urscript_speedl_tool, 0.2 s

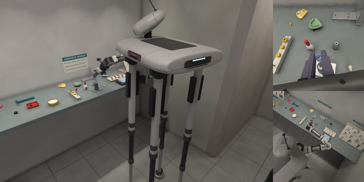R -371 601 1497, -66 69 30, 42 1 91, 14. Base. Camera 1595, 0 45 89, 100 -1 0

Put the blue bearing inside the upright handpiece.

speedl(in_tool([-0.004, -0.002, 0.006, 0.01, 0.00, -0.02]), a=5)
rq_move(255)
set_base([0.000, 0.000, 0.00])
